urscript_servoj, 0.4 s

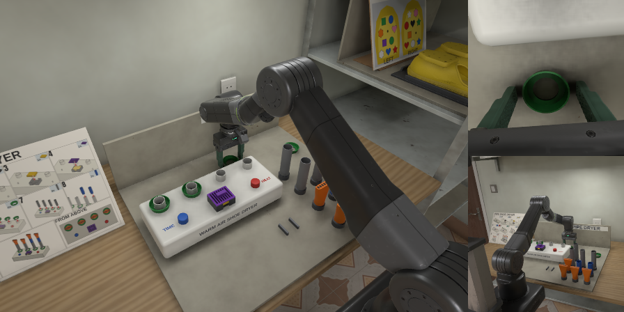R joints -1 70 46 0 64 1, 753 -51 30, 0 0 -100, 0 100 0, 74. Torso joints 506. Base. Camera 44 415 743, 64 -43 -63, -56 -83 0
servoj([-0.0196, 1.2283, 0.7952, 0.0043, 1.1192, 0.0142])
rq_move(84)
set_torso([0.506])
set_base([0.000, 0.000, 0.0000])

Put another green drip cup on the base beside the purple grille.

servoj([-0.0195, 1.2323, 0.7909, 0.0043, 1.1199, 0.0141])
rq_move(137)
